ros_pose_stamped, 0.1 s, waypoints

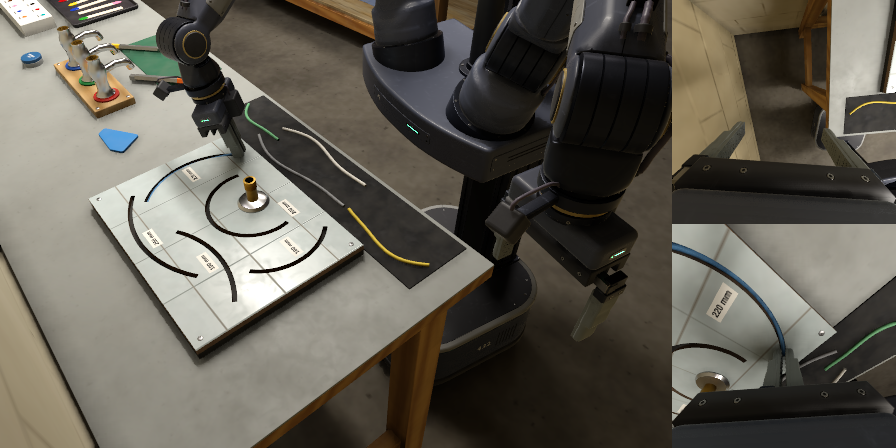R 517 -23 33, -20 13 -97, -55 -84 0, 5. L 372 581 204, 0 0 -100, 0 -100 0, 110. Camera 712 802 666, -30 -63 -72, -89 46 -4
right_pose: {position: {x: 0.5173, y: -0.0225, z: 0.0331}, orientation: {x: -0.952, y: 0.283, z: 0.116, w: 0.034}}
right_gripper: {position: 0.0045}
left_pose: {position: {x: 0.3724, y: 0.5806, z: 0.2040}, orientation: {x: 1.000, y: 0.000, z: -0.001, w: 0.001}}
left_gripper: {position: 0.1100}

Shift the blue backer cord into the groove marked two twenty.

right_pose: {position: {x: 0.5149, y: -0.0215, z: 0.0314}, orientation: {x: -0.964, y: 0.263, z: 0.046, w: 0.011}}
left_pose: {position: {x: 0.3726, y: 0.5807, z: 0.2038}, orientation: {x: 1.000, y: 0.000, z: -0.001, w: 0.000}}
